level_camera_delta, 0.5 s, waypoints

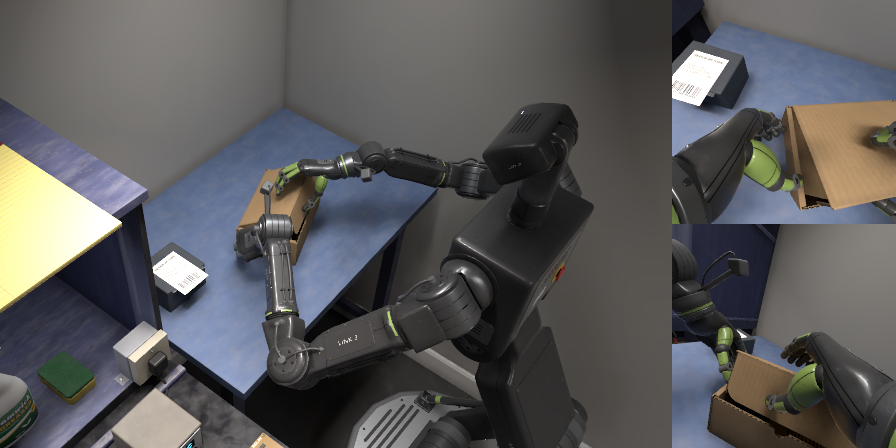R -9 1152 1209, -53 76 -37, -84 -52 14, 62, tips 17 7 124, 21 84 126, 4 84 125, -13 85 122, -27 86 109. L -70 1217 1120, 36 75 56, 92 -38 -8, 72, tips 16 -3 124, 21 -90 125, 4 -89 125, -12 -90 122, -27 -91 109. Base. Camera 1294, 6 71 70, 100 -9 0

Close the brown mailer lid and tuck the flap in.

R503518500500502500497t495504500i500500500m500500499r500500500l499501500 L500509500499500502485t492484500i500500500m500500500r500501500l500500500 B500500500
